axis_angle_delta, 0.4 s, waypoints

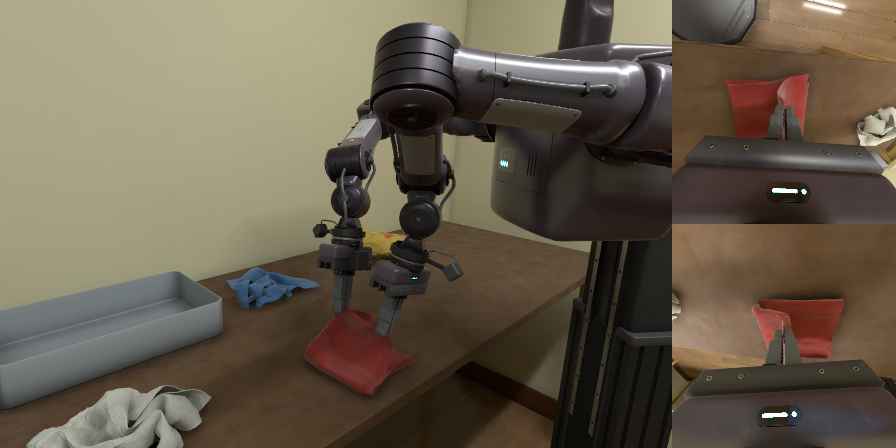R 409 -113 901, 10 25 -96, -76 -61 -24, 3. L 340 -25 898, 27 5 -96, 76 61 24, 3. Base. Camera 510 679 1271, -11 -96 -25, -99 11 2

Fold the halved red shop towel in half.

right position: -2.0 -1.7 -3.1; rotation: 0.71 -0.69 0.11 2.6; gripper: 0.1
left position: -1.9 -1.6 -3.1; rotation: 0.43 -0.87 0.24 2.0; gripper: 0.1
base: 0.0 0.0 0.0
